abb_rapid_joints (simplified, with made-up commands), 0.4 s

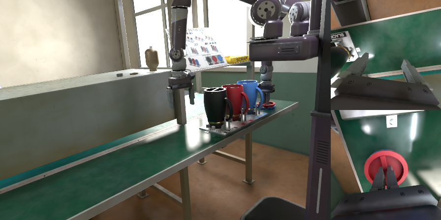R joints 32 65 43 73 -22 0 73, 328 -357 786, -1 1 -100, 99 11 -1, 11. L joints 35 47 21 104 0 8 -55, 345 387 945, 0 0 -100, 34 94 0, 94. Torso joints 874. Base. Camera -418 1100 1197, 75 -61 -25, -64 -76 -9
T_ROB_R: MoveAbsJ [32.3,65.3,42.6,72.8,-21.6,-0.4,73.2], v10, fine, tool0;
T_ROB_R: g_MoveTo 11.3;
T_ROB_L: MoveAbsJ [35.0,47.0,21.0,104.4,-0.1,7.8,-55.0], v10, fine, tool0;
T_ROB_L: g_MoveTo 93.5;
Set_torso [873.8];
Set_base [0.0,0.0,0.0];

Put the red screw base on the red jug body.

T_ROB_R: MoveAbsJ [32.2,57.2,42.0,81.5,-21.2,-0.4,72.9], v150, fine, tool0;
T_ROB_R: g_MoveTo 0.2;
T_ROB_L: MoveAbsJ [35.0,47.0,21.0,104.4,0.0,7.8,-55.1], v10, fine, tool0;
Set_base [0.1,-0.1,0.0];
